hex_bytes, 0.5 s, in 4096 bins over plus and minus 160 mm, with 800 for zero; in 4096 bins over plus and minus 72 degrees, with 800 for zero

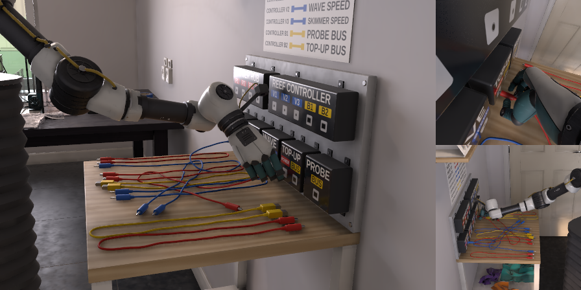R 136 328 938, 47 87 15, 30 0 -96, 8, tips 17 30 106, 18 64 108, 6 43 74, -10 40 66, -21 39 60. Base. Camera 373, 0 26 97, 100 -1 0

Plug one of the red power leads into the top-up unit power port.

7F78017F0800800800E8F800800800800800800800800800800800800800800800800800800
